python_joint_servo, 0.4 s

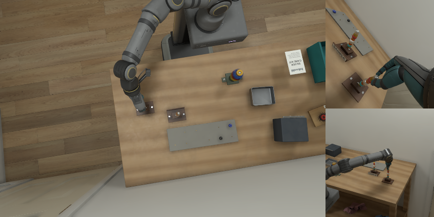R joints 84 56 62 60 -20 60 -49, 456 -395 134, 0 0 -100, 99 12 0, 7, tips 14 26 105, 13 53 106, 6 38 58. Torso joints 525. Base. Camera 579 -324 1011, -11 2 -99, 16 99 0
arm.servo_j([1.475, 0.984, 1.082, 1.043, -0.355, 1.051, -0.862])
arm.gripper.move(0.007)
arm.move_thumb(0.014, 0.026, 0.105)
arm.move_index(0.013, 0.053, 0.106)
arm.move_middle(0.006, 0.038, 0.058)
torso.move(0.525)
base.move(0.000, 0.000, 0.000)

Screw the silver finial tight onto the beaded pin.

arm.gripper.move(0.002)
arm.move_thumb(0.001, 0.030, 0.105)
arm.move_index(0.024, 0.049, 0.106)
